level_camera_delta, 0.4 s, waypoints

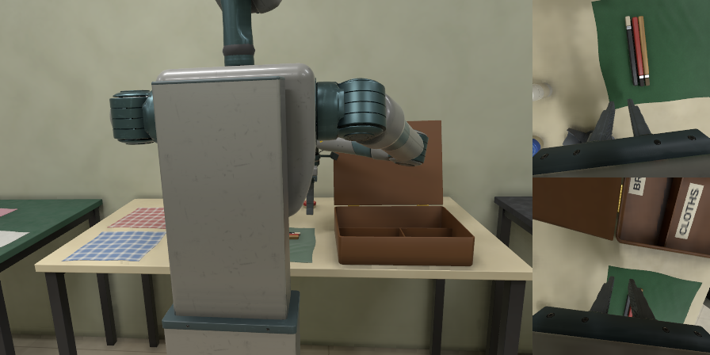R 139 449 1394, -3 100 -1, -10 -1 -99, 33. L -95 470 1430, 3 100 0, -13 0 -99, 30. Base. Camera 535, -1 23 97, 100 4 0

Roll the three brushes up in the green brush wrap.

R494528511501503500507 L497508505500500500500 B500500500
